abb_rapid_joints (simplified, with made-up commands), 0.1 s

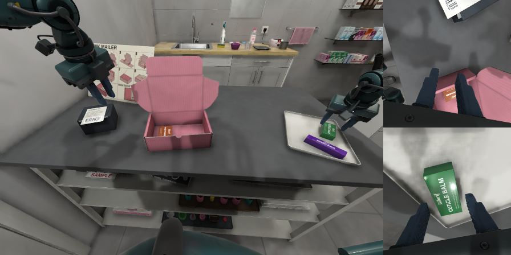R joints 98 78 -96 73 -102 77 -137, 481 -623 54, 24 -24 -94, 72 69 1, 55. L joints 136 34 -125 90 -64 75 -75, 527 196 200, 25 0 -97, 84 -50 22, 26. Torso joints 313. Camera 114 -11 392, 77 -10 -63, -12 -99 0
T_ROB_R: MoveAbsJ [97.6,78.1,-95.6,73.3,-101.9,76.9,-137.1], v10, fine, tool0;
T_ROB_R: g_MoveTo 54.7;
T_ROB_L: MoveAbsJ [135.9,34.1,-125.1,90.1,-63.6,75.2,-75.3], v10, fine, tool0;
T_ROB_L: g_MoveTo 26.2;
Set_torso [313.0];

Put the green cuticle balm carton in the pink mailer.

T_ROB_R: MoveAbsJ [94.7,78.3,-96.4,73.7,-101.7,73.2,-136.1], v200, fine, tool0;
